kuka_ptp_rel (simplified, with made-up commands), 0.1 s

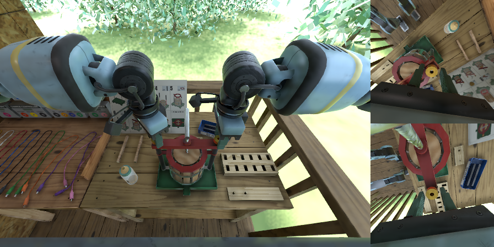R joints 128 33 -92 113 -83 89 -9, 443 -106 252, 0 1 -100, 100 0 0, 39. L joints 133 30 -98 113 -81 84 31, 444 93 253, 1 -1 -100, 77 64 0, 39. Torso joints 365. Base. Head 0 48. Camera 208 0 589, 67 0 -75, 0 -100 0

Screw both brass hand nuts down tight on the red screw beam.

R: PTP_REL {A1 -0.82, A2 0.04, A3 0.83, A4 -0.10, A5 -0.45, A6 0.58, A7 -12.64}
L: PTP_REL {A1 0.32, A2 0.09, A3 -0.34, A4 0.47, A5 -0.19, A6 -0.42, A7 12.40}
